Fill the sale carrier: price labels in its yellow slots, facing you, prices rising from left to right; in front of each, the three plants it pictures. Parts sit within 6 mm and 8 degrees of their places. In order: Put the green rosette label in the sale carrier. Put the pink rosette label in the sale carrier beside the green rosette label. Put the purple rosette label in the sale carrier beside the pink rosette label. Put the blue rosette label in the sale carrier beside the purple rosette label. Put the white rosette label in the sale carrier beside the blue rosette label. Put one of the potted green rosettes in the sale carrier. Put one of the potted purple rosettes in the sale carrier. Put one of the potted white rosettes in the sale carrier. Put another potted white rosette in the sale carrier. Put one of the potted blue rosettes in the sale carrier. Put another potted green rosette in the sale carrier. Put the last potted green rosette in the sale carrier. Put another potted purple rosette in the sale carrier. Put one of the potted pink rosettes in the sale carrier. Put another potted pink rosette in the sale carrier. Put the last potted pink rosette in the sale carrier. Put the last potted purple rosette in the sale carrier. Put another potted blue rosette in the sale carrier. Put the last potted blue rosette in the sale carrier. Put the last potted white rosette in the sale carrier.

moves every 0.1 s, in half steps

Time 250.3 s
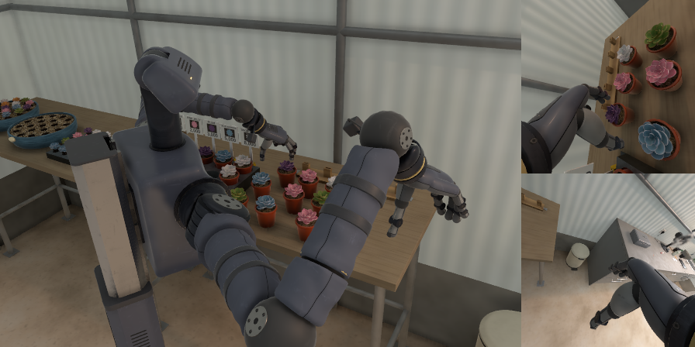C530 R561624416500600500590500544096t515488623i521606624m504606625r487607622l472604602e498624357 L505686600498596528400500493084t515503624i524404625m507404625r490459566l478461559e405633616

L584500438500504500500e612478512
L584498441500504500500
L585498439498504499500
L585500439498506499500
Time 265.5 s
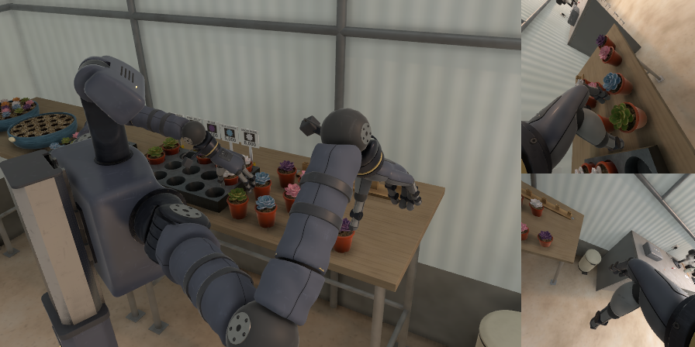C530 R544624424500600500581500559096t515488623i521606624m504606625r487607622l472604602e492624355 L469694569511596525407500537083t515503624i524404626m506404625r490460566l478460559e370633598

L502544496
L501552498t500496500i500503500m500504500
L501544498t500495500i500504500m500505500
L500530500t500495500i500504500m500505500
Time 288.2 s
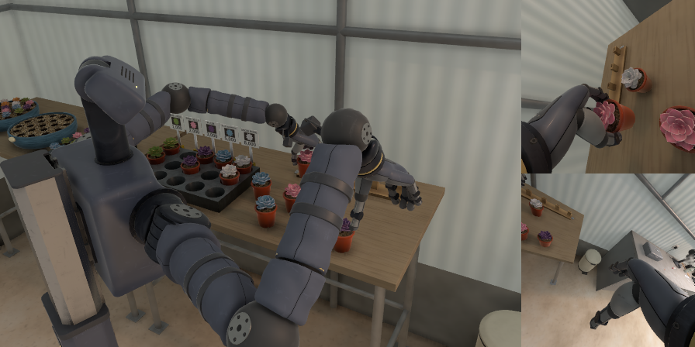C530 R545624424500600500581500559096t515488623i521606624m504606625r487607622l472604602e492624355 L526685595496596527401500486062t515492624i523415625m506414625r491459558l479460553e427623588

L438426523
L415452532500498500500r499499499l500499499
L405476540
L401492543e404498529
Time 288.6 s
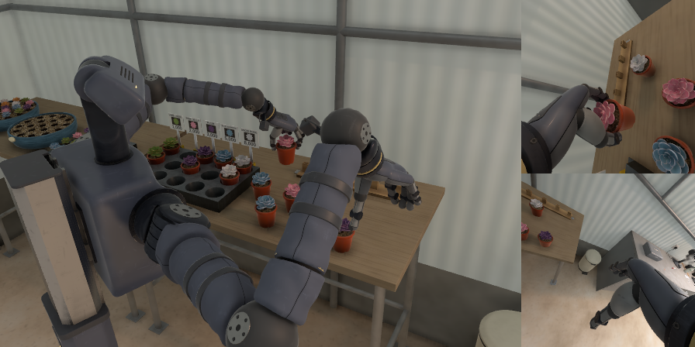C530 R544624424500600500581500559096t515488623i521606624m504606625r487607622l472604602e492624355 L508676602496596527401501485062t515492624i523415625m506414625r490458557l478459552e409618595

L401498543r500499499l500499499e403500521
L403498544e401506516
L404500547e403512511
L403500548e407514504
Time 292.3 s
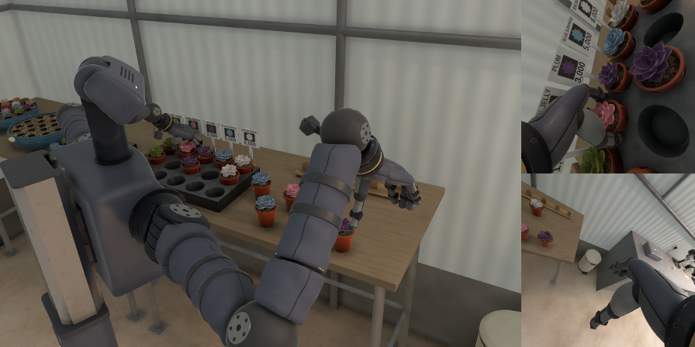C530 R544624424500600500581500559096t515488623i521606624m504606625r487607622l472604602e492624355 L415705661496596528401500485067t515495624i524413625m506412625r490457556l478458551e344635589

Lt500508500i500491500m500491500r500500503l501502503
Li500493500m500494500r500501504l501503504
Lm500496500r500502507l500501504
L500498500t500501500r500501504l500501502
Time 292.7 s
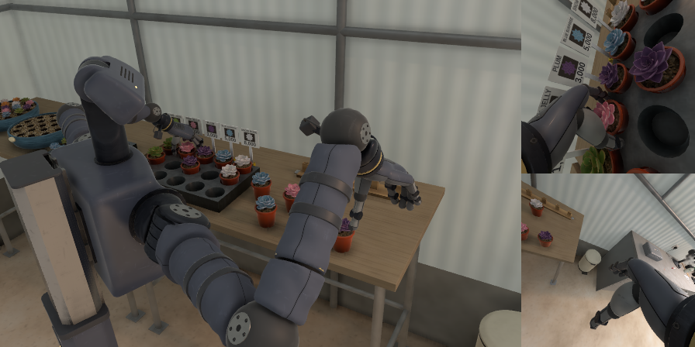C530 R544624424500600500581500559096t515488623i521606624m504606625r487607622l472604602e492624355 L415705660496596528401500485083t515502624i524405626m506405625r490459560l479460555e344635589

L500484500r500500504l500500502
L500466500r500500502
L502438496r500500502l500500502
L512418490r500500502
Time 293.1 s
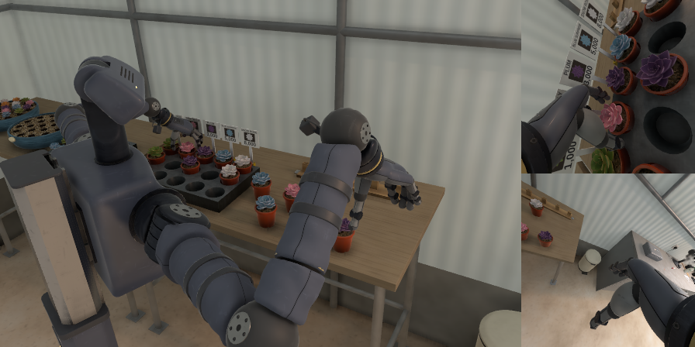C530 R544624424500600500581500559096t515488623i521606624m504606625r487607622l472604602e492624355 L416697660496596528401500485083t515502624i524404625m506404625r490459564l478460557e342635588

L536430467l500500502
L560454445r500501501
L575476434r500501501
L582492429
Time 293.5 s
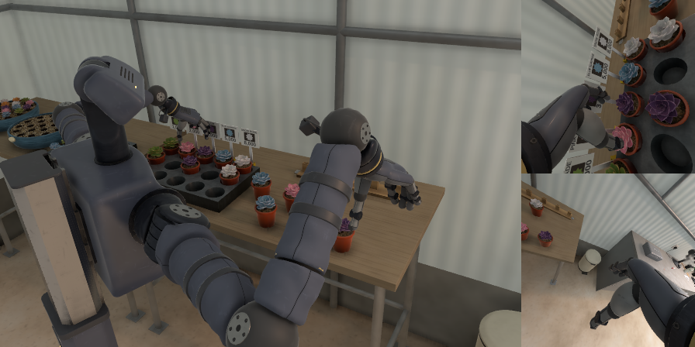C530 R544624424500600500581500559096t515488623i521606624m504606625r487607622l472604602e492624355 L427686650496596528401500485083t515502624i524404625m506404625r490460566l478460559e342634588

L583500427
L583502427l501501501
Re500502500 L583502427e541486520
L583500427
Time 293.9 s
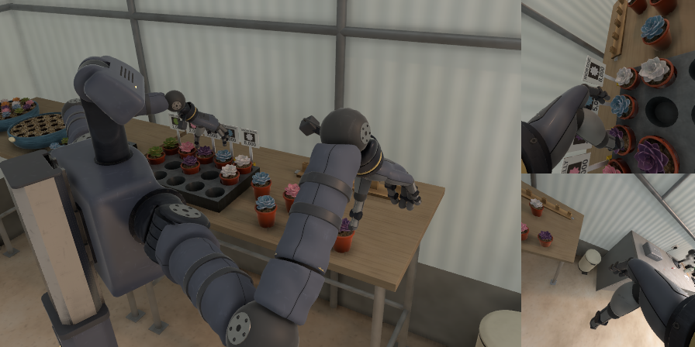C530 R544624424500600500581500559096t515488623i521606624m504606625r487607622l472604602e492624355 L446686633496596528401500486083t515502624i524404625m506404625r490460566l479461559e349632591

L582498429
L581502426
L581500426
L582500429498502499500e575480519
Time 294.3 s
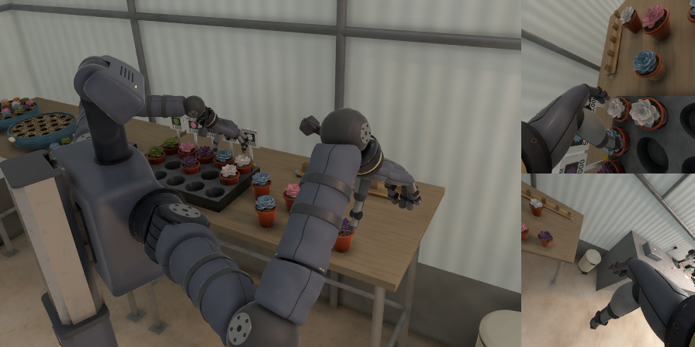C530 R544624424500600500581500559096t515488623i521606624m504606625r487607622l472604602e492624355 L464686617496596528401500486083t515502624i524404625m506404625r490460566l479461560e363630596

Re498498499 L582500429e579480516
L583498427
L581500426
L580500428
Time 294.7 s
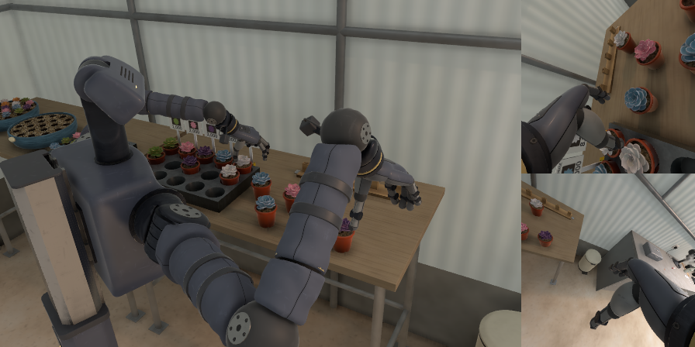C530 R544624424500600500581500559096t515488623i521606624m504606625r487607622l472604602e492624355 L482686601496596528401500486083t515502624i524404625m506404625r490460566l479461560e382627599

L580500428e600490495
L582498429500500500500e601490489
L582500429e600490482
L580504428
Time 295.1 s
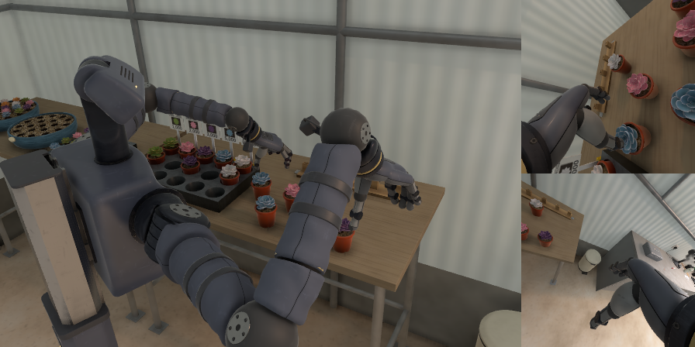C530 R544624424500600500581500559096t515488623i521606624m504606625r487607622l472604602e492624355 L500686584496596527401500486083t515502624i524404625m506404625r490460566l479461560e404625597

L575512432
L565524440
L541530462
L518528482
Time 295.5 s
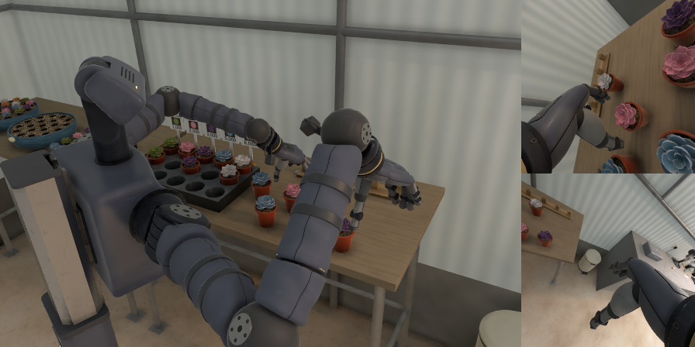C530 R545624424500600500581500559096t515488623i521606624m504606625r487607622l472604602e492624355 L514690572496596528401499486083t515502624i524404625m506404625r490460566l479461560e421628591

L504516495
L500506500
hold
hold
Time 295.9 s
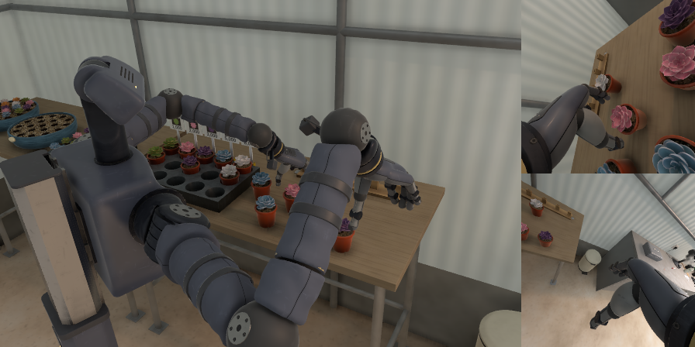C530 R544624424500600500581500559096t515488623i521606624m504606625r487607622l472604602e492624355 L515693571496596527401500486083t515502624i524404625m506404625r490460566l479461560e422629591

L498510499
L498526499
L499544502e505516498
L499554502t500495500i500504500m500504500
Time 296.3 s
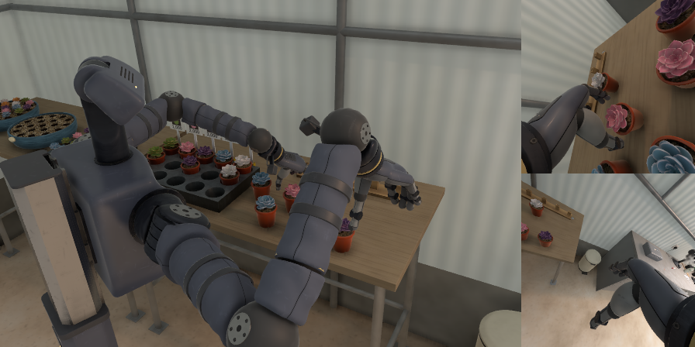C530 R544624424500600500581500559096t515488623i521606624m504606625r487607622l472604602e492624355 L515698571496596527401500486083t515502624i524404625m506404625r490460566l479461560e423631591

L500544500t500494500i500505500m500505500
L498530499t500494500
L500514500t500494500i500505500m500505500
Lt500494500i500505500m500505500
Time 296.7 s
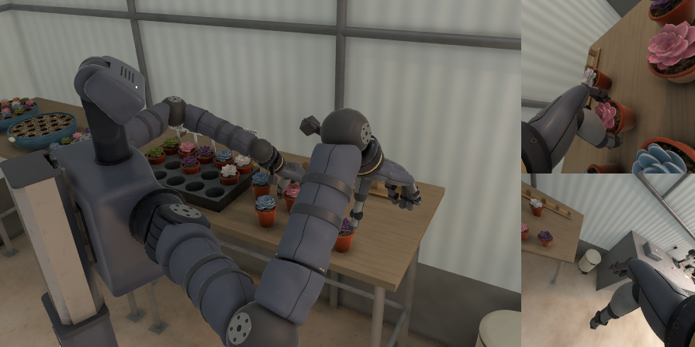C530 R544624424500600500581500559096t515488623i521606624m504606625r487607622l472604602e492624355 L515706571496596527401500486071t515496624i524410625m506410625r490460566l479461560e423635590

L500500500t500498500i500505500m500505500
Lt500501500i500505500m500501500
Lt500499500i501500500
Lt500492500i500501500m500502499r500500499l500500499
L499502502t501486500i499503500m500505499r500500497l500500497
Lt501485500i499506500m500507499l501500497
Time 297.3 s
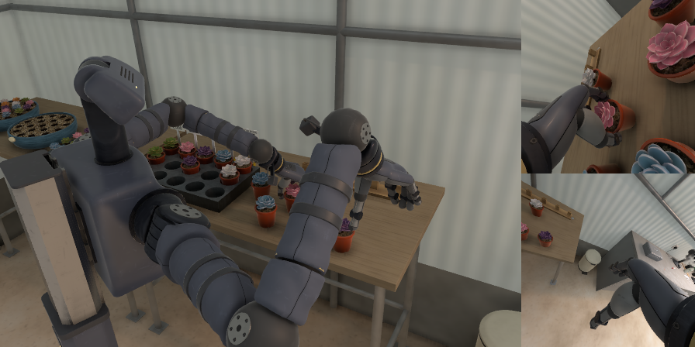C530 R544624424500600500581500559096t515488623i521606624m504606625r487607622l472604602e492624355 L515706571496596527401500486064t515492624i524414625m506412625r490460565l479461558e423636590

L500500500r500500497
Lt501487499i500508500m500509499r500500497l501499497
L498498499r500500497
L500484500r500500497
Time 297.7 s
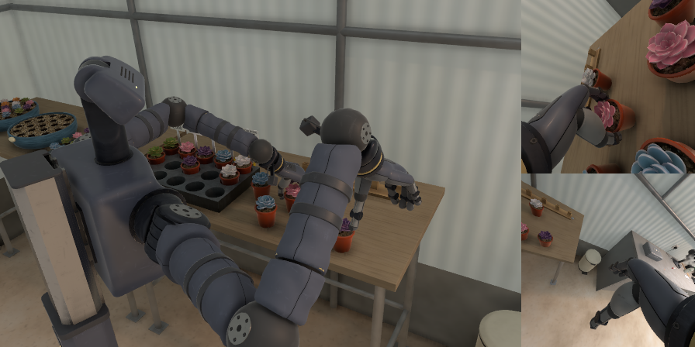C530 R544624424500600500581500559096t515488623i521606624m504606625r487607622l472604602e492624355 L515705571496596527401500486063t515492624i524415625m506413625r490460561l479460555e423636590

L500466500i499507500r500500497l500500498
L500436500
L496412503e487452505
L484400510i499506500m500507500r500499498l500499498e474442507
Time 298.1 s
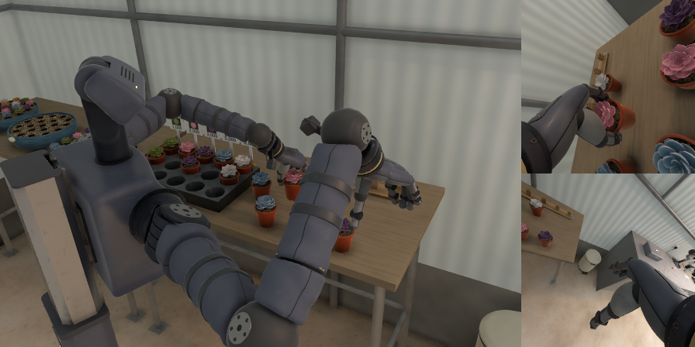C530 R545624424500600500581500559096t515488623i521606624m504606625r487607622l472604602e492624355 L514690572496596528401500486063t516492624i524415626m506413625r491460559l479460553e421629591

L469404518e458448513
L446426534500498500500e437464520
L425452548500496500500t499486499r499499499l500499499e416480526
L413478555e403496526
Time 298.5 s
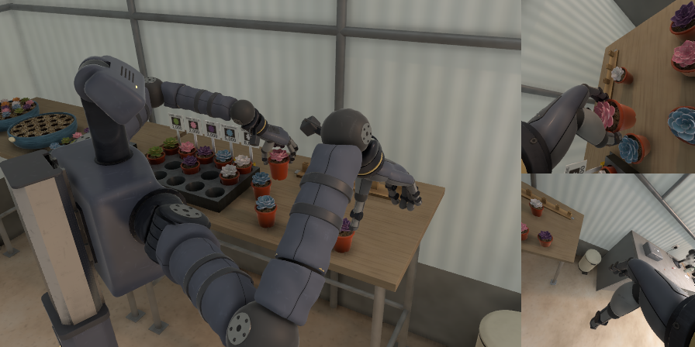C530 R545624424500600500581500559096t515488623i521606624m504606625r487607622l472604602e492624355 L501676580496596528401501485063t515492624i524415626m506413626r490459557l478459551e408621595

L409492558499496502500e398506522
L409498558499494502500r500498499e397510514
L412498557e396510507
L410500556500496500500e395512500
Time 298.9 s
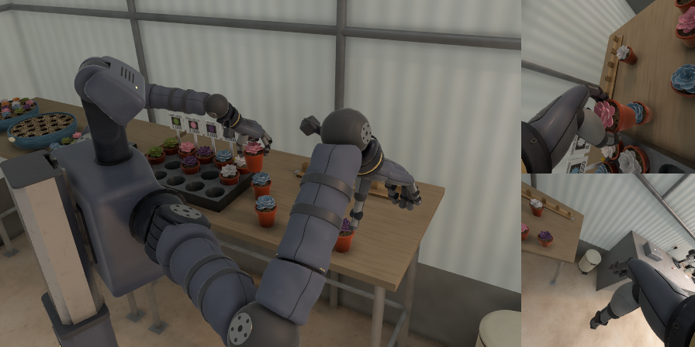C530 R545624424500600500581500559096t515488623i521606624m504606625r487607622l472604602e493624355 L481676593495596527402500482063t515492624i524415626m506413626r490457556l478458551e385623599

L408500557500494500500
L409498558499494502500
L409498558499496502500
L410500556500496500500
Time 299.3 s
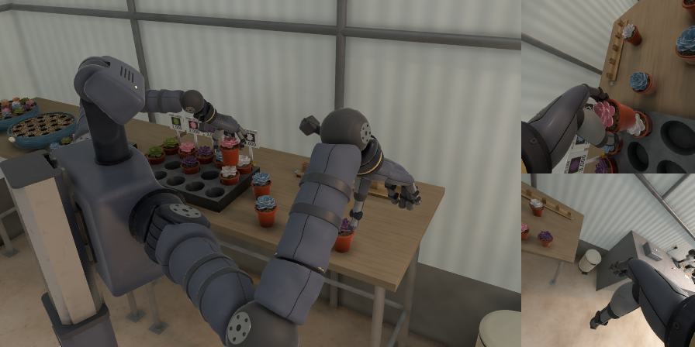C530 R544624424500600500581500559096t515488623i521606624m504606625r487607622l472604602e492624355 L460676606494596526402500478063t515492624i524415626m506413626r490457556l478458551e362627596

L410500556500494500500
L410498556500494500500
L411498559
L411500559501496503500
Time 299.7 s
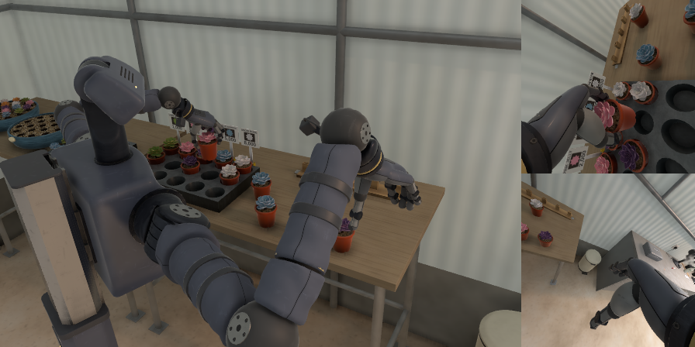C530 R544624424500600500581500559096t515488623i521606624m504606625r487607622l472604602e492624355 L440676619494596526403501475063t515492624i524415626m506413626r490457556l478458551e343633588

L410500556501494503500
L410498556500494500500
L409498558500496500500e455524460
L409502558499496502500e461524465
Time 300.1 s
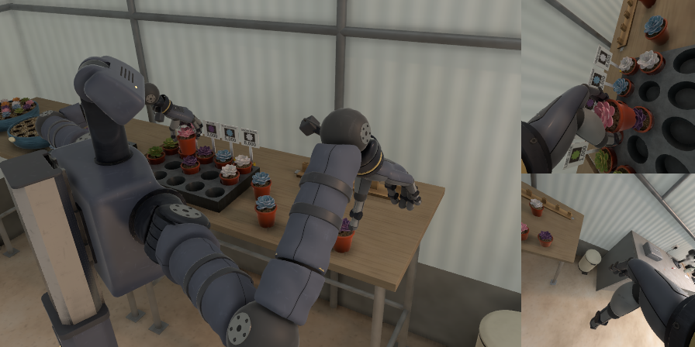C530 R544624424500600500581500559096t515488623i521606624m504606625r487607622l472604602e492624355 L420676632492596526404500471063t515492624i524415626m506413626r490457556l478458551e331637579

L413508555500496500500e470520470
L424528547
L440546537500498500500
L467546522
